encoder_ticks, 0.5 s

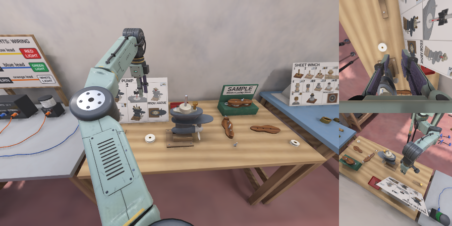R joints -42 111 83 49 -102 -109 86, 836 166 1052, 0 -1 -100, 99 -12 0, 30. Torso joints 618. Base. Head 2 37. Camera 243 3 1362, 80 2 -60, 3 -100 0
1574,3317,2990,2604,882,806,3027,30,618,0,0,2048,2068,2471

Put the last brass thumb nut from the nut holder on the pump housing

1486,3253,3029,2600,913,872,2669,30,618,0,0,2048,2068,2471
